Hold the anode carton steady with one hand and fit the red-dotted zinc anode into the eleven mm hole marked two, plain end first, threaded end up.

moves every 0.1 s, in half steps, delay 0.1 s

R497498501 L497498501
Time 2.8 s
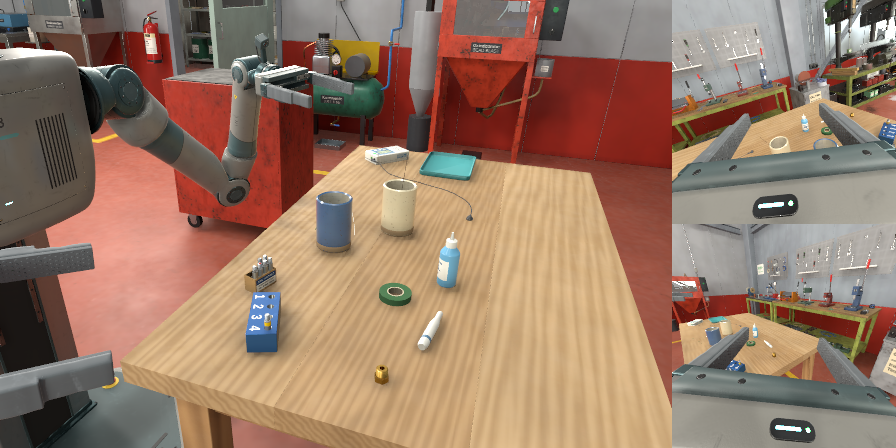C525 R453553336588507548546515413128e338610321 L498546521576507436435507424128e425621581

R498498506 L498500496502502501500
R500500517497498501500 L494502488504506501500
R504502537494496505500 L489510473507512500500
R505504559490494508500 L484518453513522502500
R508506583486490513500 L479526435517530504500
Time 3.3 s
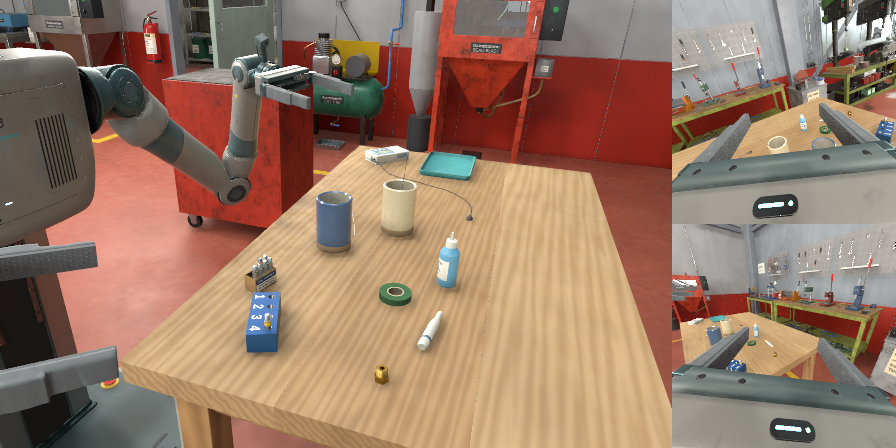C525 R453553340587509549547514413128e339609320 L498547518573509433432508427128e425620582

R510508604484488513500 L476530422521536505500
R511510617480486515500 L473536416524540504500
R510512626479484517491e562464484 L473540413525542505493
R510512626479484517500 L471542415525542505500
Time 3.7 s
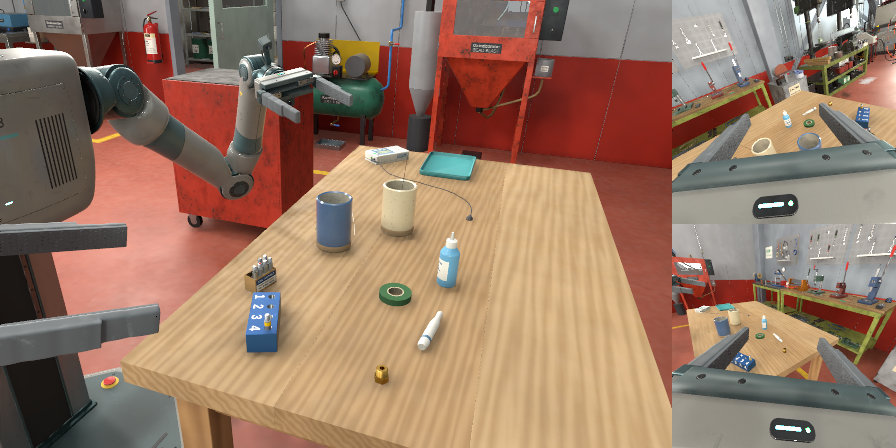C525 R456555356582521553552510415128e345604317 L494553506558520421419514443125e429615584

R511514629479484517482 L471544415525542505491
R510514626479484517500 L472546417525542505500
R510516626479484517489 L471548419528542505491
R508518625480486518500 L471550422527542504500
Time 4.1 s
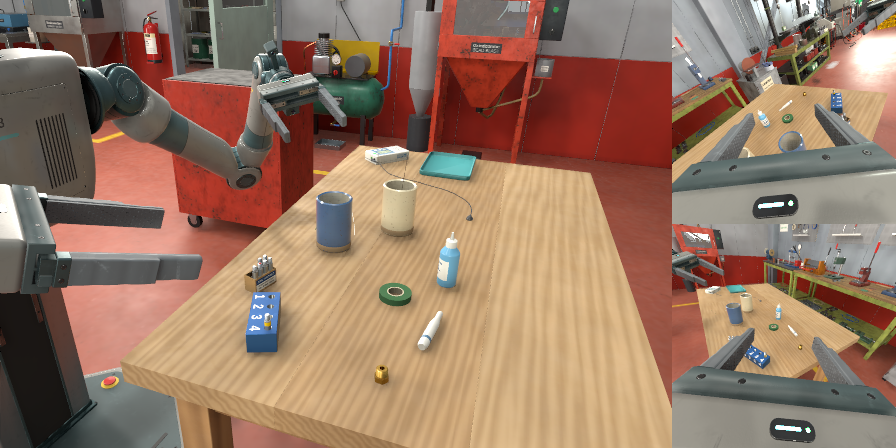C525 R458558377575535556558505419097e360597316 L490560491538533414408519467103e437608586

R508520625480486518488 L470552423525542505491e561462479
R508522625479484517500 L472554425525542505500e564470467
R510524623479484517489 L471554426525542505492e568474455
R508528622479484517500 L471556429525542505500
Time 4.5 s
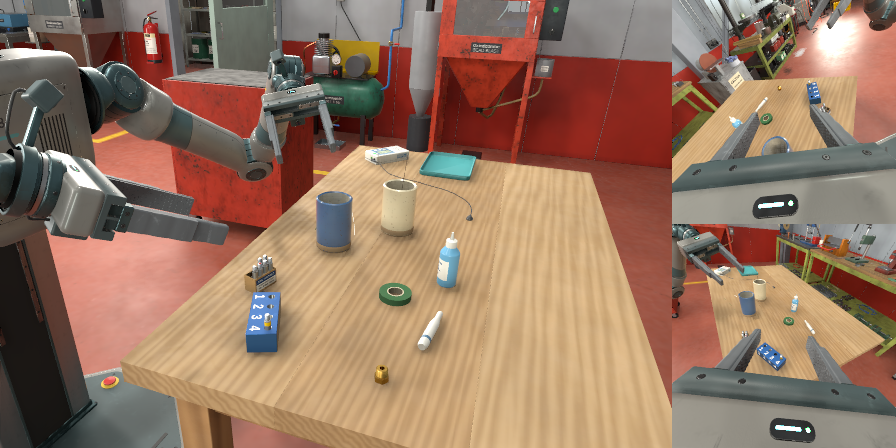C525 R461561398566549557564502424074e379591320 L485569479516547413402519492086e447602582

R508530622479484517489 L472558432525542505491
R509534621480486515500 L469562435527542504500
R509538618480486515489 L470564438527542504491
R509546613479486517500 L471566443527542504500
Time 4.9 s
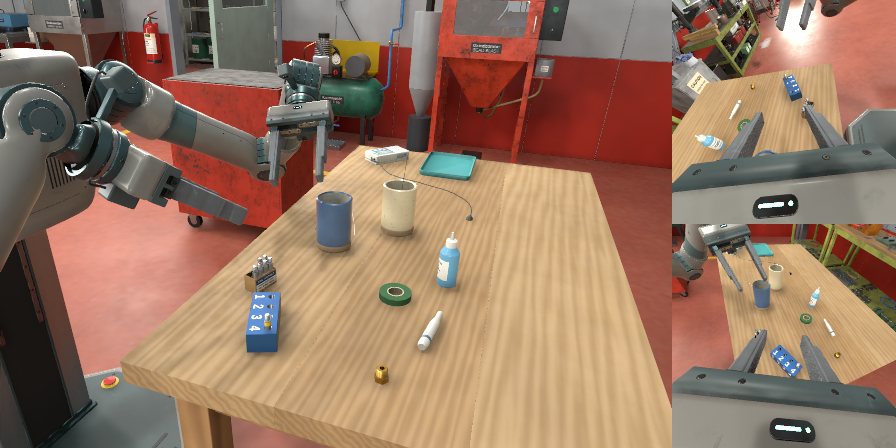C525 R463567418556561556571500429052e398586330 L481579468494560420403515518068e457600571

R511552610479484517490e595486588 L472570446525542505492
R510560602481484516500 L473572452525540505500
R512564588483486515500 L472572459525540505500
R508564569484488513500 L474566467522536503500e532486450
